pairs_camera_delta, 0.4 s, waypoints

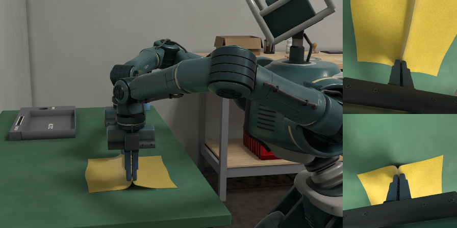R -129 100 1360, -1 97 23, 99 -3 16, 2. L -96 148 1168, -1 97 23, 99 -3 16, 2. Base. Camera 1285, 1 -97 -23

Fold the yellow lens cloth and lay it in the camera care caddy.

R: position x=+0 y=-88 z=-20 rotation rx=+0.1 ry=+0.0 rz=+0.0 grip=+2 | L: position x=+0 y=-88 z=-21 grip=-2 | base forward=+0 left=+0 turn_left=+0.0
